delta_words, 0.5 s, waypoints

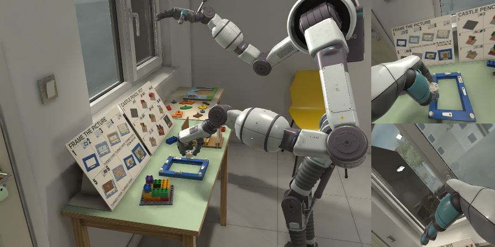R -93 162 1891, -51 21 -83, -86 -19 48, 119, tips 21 -14 152, 30 130 154, 6 130 155. L -7 656 1253, -6 94 32, 100 3 9, 14, tips 21 -34 153, 23 -80 155, 9 -56 78. Camera 1510, -1 38 92, 100 3 0

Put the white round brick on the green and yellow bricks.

R left 1 tipaway 0t500500500m500500500 L left 69 down 1 near 129 ccw 27 close 14t501486497i502513497m500500500
